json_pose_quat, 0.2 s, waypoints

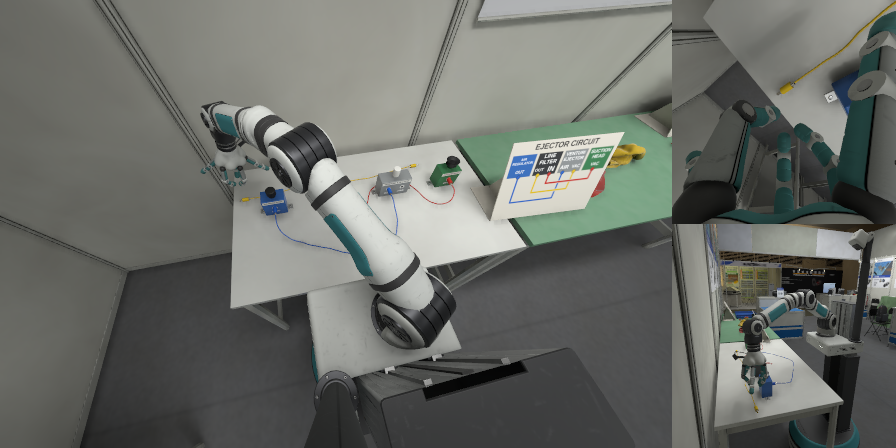R 652 416 135, -1 15 -99, -100 -2 0, 26, tips 0 -21 147, 112 -36 130, 13 17 147, -12 16 147, -112 -36 130. Base. Camera 9 175 776, 50 -11 -86, -21 -98 0
{"arm": {"position": [0.652, 0.416, 0.135], "rotation": [0.053, -0.712, 0.698, 0.057], "gripper": 0.026, "thumb": [0.000, -0.021, 0.147], "index": [0.112, -0.036, 0.130], "middle": [0.013, 0.017, 0.147], "ring": [-0.012, 0.016, 0.147], "little": [-0.112, -0.036, 0.130]}, "base": [0.000, 0.000, 0.000]}

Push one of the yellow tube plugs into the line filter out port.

{"arm": {"position": [0.658, 0.441, 0.101], "rotation": [0.056, -0.743, 0.663, 0.064], "thumb": [0.000, -0.021, 0.146], "index": [0.113, -0.037, 0.129], "ring": [-0.012, 0.016, 0.146], "little": [-0.113, -0.036, 0.129]}}
